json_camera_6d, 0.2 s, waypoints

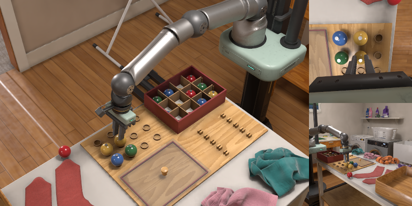R -129 112 1571, -11 77 62, -71 -50 50, 20. Base. Camera 1275, -1 -70 -72
{"arm": {"position": [-0.129, 0.112, 1.571], "rotation": [-0.699, 0.384, -0.604, -0.707, -0.503, 0.498], "gripper": 0.020}, "base": [0.000, 0.000, 0.000]}

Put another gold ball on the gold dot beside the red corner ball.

{"arm": {"position": [-0.129, 0.114, 1.573], "rotation": [-0.699, 0.382, -0.605, -0.706, -0.504, 0.498], "gripper": 0.020}, "base": [0.000, 0.000, 0.000]}
